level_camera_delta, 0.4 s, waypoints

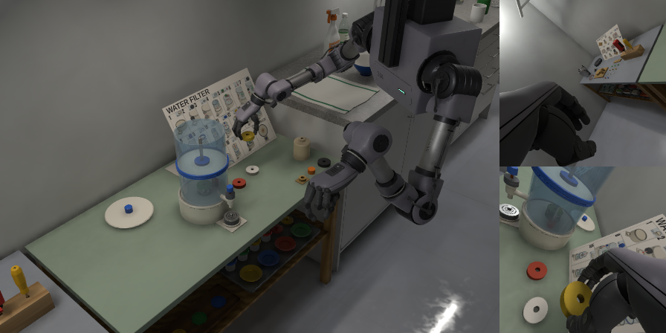R -37 1073 1779, 4 100 3, -93 5 -37, 48, tips 14 16 124, 23 79 126, 5 78 125, -12 41 57, -28 39 52. L 148 808 953, -15 93 -33, 91 26 32, 24, tips 15 -27 124, 22 -67 126, 5 -66 125, -11 -40 66, -27 -38 59. Base. Camera 1245, -2 57 82, 100 3 0

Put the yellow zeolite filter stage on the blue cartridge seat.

R456404441500502505485t502521496i499489499m500489498r500502499l500500500 L500500500500500500501t500500500i500500500m500500500r500500500l500500500 B500500500
